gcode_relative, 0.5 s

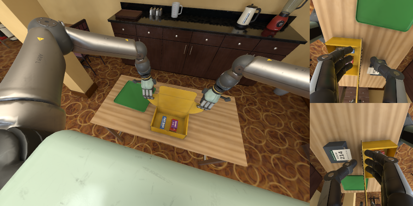R 555 -175 242, 0 16 -99, -100 1 0, 18, tips 0 -20 145, 23 16 147, 0 16 147, -23 16 147. L 553 166 239, 1 -16 -99, 100 2 0, 42, tips 0 31 145, 23 -28 147, 0 -28 147, -23 -28 147. Base. Head 16 56. Camera 126 19 801, 53 15 -83, 27 -96 0

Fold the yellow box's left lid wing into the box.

T1 G91 G1 X-0.1 Y2.6 Z-14.7 A0.0 B0.3 C0.0 S0.0
T1 M100 (thumb) 0.0 6.6 0.0
T1 M100 (index) 0.0 -8.3 -0.4
T1 M100 (middle) 0.0 -8.3 -0.3
T1 M100 (ring) 0.0 -8.2 -0.3
T2 G91 G1 X-1.1 Y-2.1 Z-13.7 A0.0 B0.0 C0.0 S24.2
T2 M100 (thumb) 0.0 -6.6 0.0
T2 M100 (index) 0.0 7.1 0.0
T2 M100 (middle) 0.0 7.1 0.0
T2 M100 (ring) 0.0 7.1 0.0
